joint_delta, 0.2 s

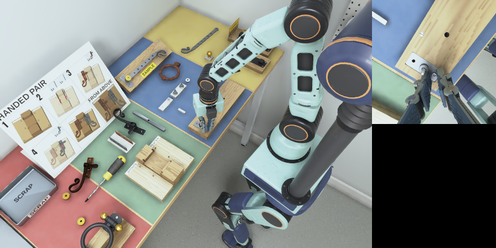R joints -13 9 7 140 -2 31 56, 312 99 43, -1 0 -100, -56 -83 1, 13. Torso joints 363. Base. Camera -68 633 1045, 37 -41 -83, -74 -67 -1

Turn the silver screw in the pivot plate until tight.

R536502532498495503285509 B500500500
